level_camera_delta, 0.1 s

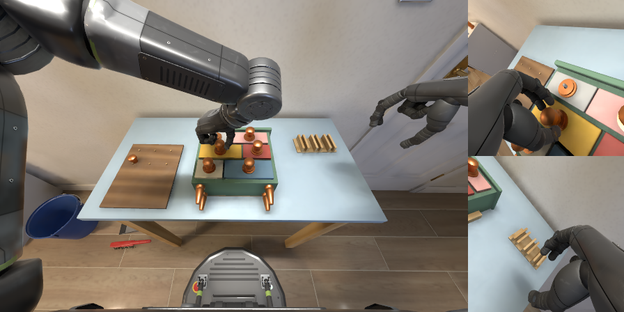R 343 239 247, 0 100 0, -33 0 94, 55, tips 15 12 125, 24 81 125, 6 82 125, -10 40 66, -22 39 59. L -42 331 298, 0 100 0, 86 0 -51, 30, tips 15 -24 125, 24 -69 126, 6 -69 125, -10 -41 66, -21 -40 59. Base. Head 0 46. Camera 468, 0 80 60, 100 0 0

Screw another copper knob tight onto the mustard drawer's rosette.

R500500501500500500501t500499500i500500500m500500500r500500500l500501500 L501501499500476500501t500501500i500500500m500500500l500500500 B500500500
